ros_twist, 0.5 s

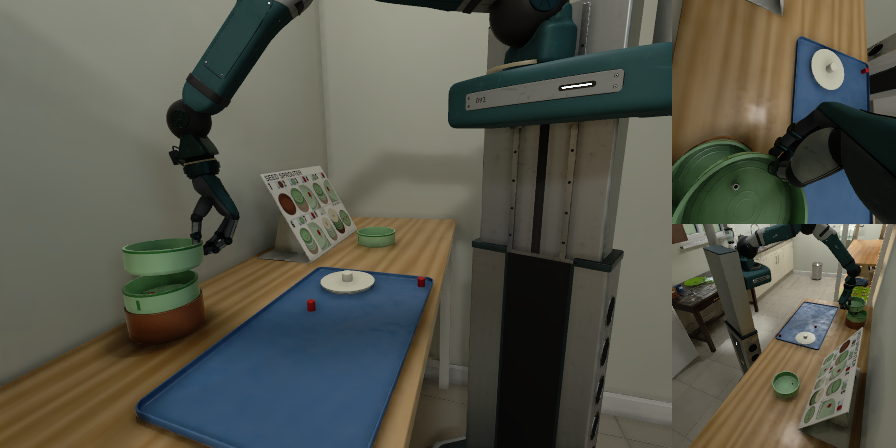R 501 -404 155, 51 -4 -86, -84 19 -51, 2, tips 15 37 124, 24 53 125, 7 55 125. Base. Camera 718 252 327, -64 -74 -22, -75 66 -5

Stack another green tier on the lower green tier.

twist: {linear: {x: 0.018, y: -0.022, z: -0.020}, angular: {x: -0.02, y: 0.04, z: -0.39}}
gripper: {position: 0.000}
thumb: {thumb_x: 0.000, thumb_y: 0.000, thumb_z: 0.000}
index: {index_x: 0.000, index_y: 0.000, index_z: 0.000}
middle: {middle_x: 0.000, middle_y: 0.000, middle_z: 0.000}
cmd_vel: {linear: {x: 0.000, y: 0.000}, angular: {z: 0.000}}
